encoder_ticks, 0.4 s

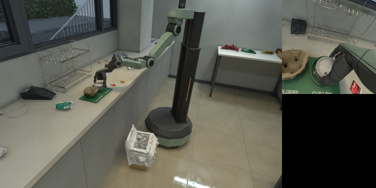R joints -29 42 66 -31 -81 79, 792 290 874, 24 24 -94, 70 -71 -1, 60, tips 20 1 149, 19 108 150, 8 53 82, -14 50 73. Torso joints 574. Base. Camera 712 1739 1534, -17 -87 -47, -98 17 4
1718,2531,2795,1699,1132,2944,60,20,1,149,19,108,150,8,53,82,-14,50,73,574,0,0,2048

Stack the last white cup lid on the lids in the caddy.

1718,2529,2794,1698,1135,2946,58,19,1,149,19,107,150,8,53,82,-14,49,74,574,0,0,2048
